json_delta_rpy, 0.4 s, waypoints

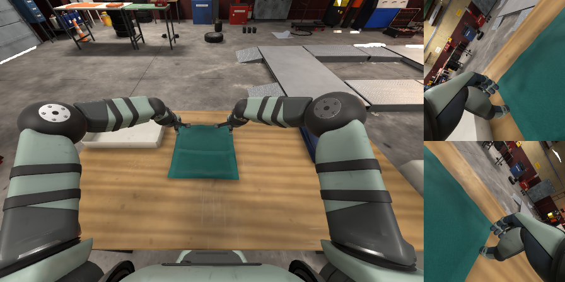R 641 -90 855, 2 0 -100, 100 0 2, 39, tips 12 14 104, 17 65 105, 4 65 105, -11 65 103. L 643 165 856, 2 0 -100, -100 -1 -2, 38, tips 13 -14 104, 18 -65 105, 4 -65 106, -10 -65 102. Base. Head 0 50. Camera 133 0 1377, 64 0 -77, 0 -100 0

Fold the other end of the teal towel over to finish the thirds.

{"right": {"position": {"x": 48.5, "y": 0.3, "z": -11.7}, "rotation": {"roll": 0.0, "pitch": -0.1, "yaw": 0.0}, "thumb": {"thumb_x": -0.2, "thumb_y": -0.8, "thumb_z": 0.0}, "index": {"index_x": -0.2, "index_y": 0.4, "index_z": -0.2}, "middle": {"middle_x": 0.4, "middle_y": 0.6, "middle_z": -0.7}, "ring": {"ring_x": 0.0, "ring_y": 0.1, "ring_z": 0.0}}, "left": {"position": {"x": 47.6, "y": 0.6, "z": -11.7}, "rotation": {"roll": 0.0, "pitch": -0.1, "yaw": 0.0}, "thumb": {"thumb_x": -0.1, "thumb_y": 0.7, "thumb_z": 0.0}, "index": {"index_x": 0.0, "index_y": 0.2, "index_z": 0.0}, "middle": {"middle_x": 0.0, "middle_y": 0.1, "middle_z": 0.0}, "ring": {"ring_x": 0.0, "ring_y": -0.1, "ring_z": 0.0}}, "head": {"pan": -0.1, "tilt": -0.1}}
